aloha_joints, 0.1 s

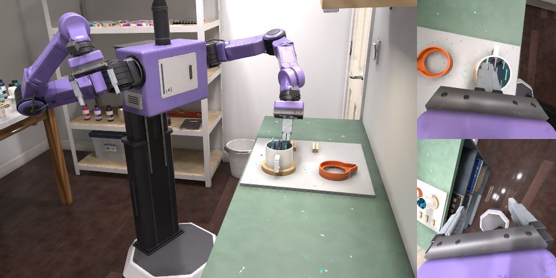R joints 114 127 122 142 -14 -137 -77, 241 -421 313, 43 -3 -90, -50 -84 -21, 94. L joints 105 30 66 88 101 48 -28, 600 21 124, 25 -51 -82, -89 -45 0, 2. Torso joints 753. Base. Camera 1182 -971 584, -64 68 -37, 74 67 -4
[1.829, 0.531, 1.160, 1.530, 1.762, 0.832, -0.493, 0.02, 1.985, 2.224, 2.121, 2.479, -0.250, -2.398, -1.338, 1.00, 0.753, 0.000, 0.000, 0.000]

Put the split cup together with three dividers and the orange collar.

[1.812, 0.527, 1.154, 1.526, 1.756, 0.812, -0.488, 0.00, 1.985, 2.224, 2.120, 2.479, -0.251, -2.398, -1.338, 1.00, 0.753, 0.000, 0.000, 0.000]
